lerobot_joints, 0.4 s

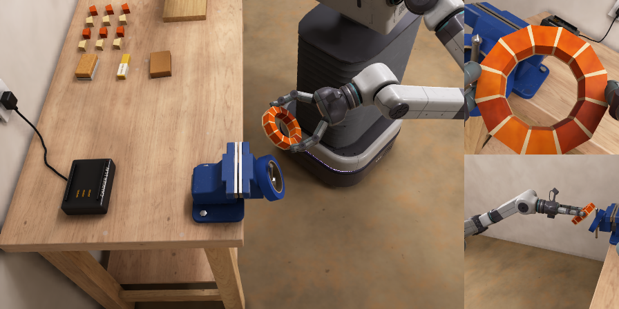R joints 48 67 0 123 -42 54 -120, 459 -164 331, 23 97 -7, 96 -24 -12, 126, tips 0 -75 146, 12 74 147, -12 74 147. L joints 50 68 -19 114 -108 35 -64, 696 254 146, 86 -45 -25, -36 -87 33, 100, tips 0 60 146, 12 -57 147, -12 -58 147. Torso joints 121. Camera 1191 672 978, -34 -45 -82, -71 70 -8
{"right_j1.pos": 47.8, "right_j2.pos": 66.7, "right_j3.pos": 0.1, "right_j4.pos": 123.4, "right_j5.pos": -42.4, "right_j6.pos": 53.9, "right_j7.pos": -119.5, "right_grip.pos": 100, "right_thumb_x.pos": 0.0, "right_thumb_y.pos": -74.9, "right_thumb_z.pos": 145.6, "right_index_x.pos": 11.5, "right_index_y.pos": 73.6, "right_index_z.pos": 146.7, "right_middle_x.pos": -11.5, "right_middle_y.pos": 73.6, "right_middle_z.pos": 146.7, "left_j1.pos": 50.1, "left_j2.pos": 68.5, "left_j3.pos": -19.2, "left_j4.pos": 113.7, "left_j5.pos": -107.5, "left_j6.pos": 35.1, "left_j7.pos": -63.8, "left_grip.pos": 79, "left_thumb_x.pos": 0.0, "left_thumb_y.pos": 59.9, "left_thumb_z.pos": 145.6, "left_index_x.pos": 11.5, "left_index_y.pos": -57.1, "left_index_z.pos": 146.6, "left_middle_x.pos": -11.5, "left_middle_y.pos": -57.6, "left_middle_z.pos": 146.8, "t1.pos": 120.5}

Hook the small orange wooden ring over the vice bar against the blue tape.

{"right_j1.pos": 48.0, "right_j2.pos": 66.8, "right_j3.pos": -0.1, "right_j4.pos": 123.3, "right_j5.pos": -42.3, "right_j6.pos": 54.0, "right_j7.pos": -119.5, "right_grip.pos": 100, "right_thumb_x.pos": 0.0, "right_thumb_y.pos": -74.9, "right_thumb_z.pos": 145.6, "right_index_x.pos": 11.5, "right_index_y.pos": 73.6, "right_index_z.pos": 146.8, "right_middle_x.pos": -11.5, "right_middle_y.pos": 73.6, "right_middle_z.pos": 146.8, "left_j1.pos": 37.3, "left_j2.pos": 55.3, "left_j3.pos": -10.1, "left_j4.pos": 99.0, "left_j5.pos": -75.8, "left_j6.pos": 21.7, "left_j7.pos": -109.3, "left_grip.pos": 68, "left_thumb_x.pos": 0.0, "left_thumb_y.pos": 32.2, "left_thumb_z.pos": 145.2, "left_index_x.pos": 11.5, "left_index_y.pos": -35.5, "left_index_z.pos": 146.7, "left_middle_x.pos": -11.5, "left_middle_y.pos": -37.1, "left_middle_z.pos": 147.2, "t1.pos": 120.3}
